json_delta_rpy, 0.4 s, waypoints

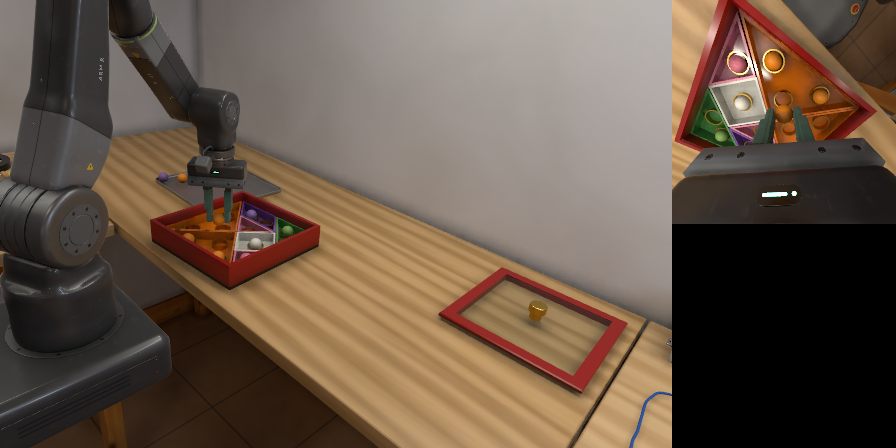R 400 85 86, 0 0 -100, -70 71 0, 26. Base. Camera -121 -704 538, 67 59 -44, 69 -72 9

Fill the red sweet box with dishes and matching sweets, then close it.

{"arm": {"position": {"x": -0.5, "y": -1.0, "z": -10.4}, "grip": 0.21}, "base": {"forward": 0.1, "left": 0.4, "turn_left": 0.0}}
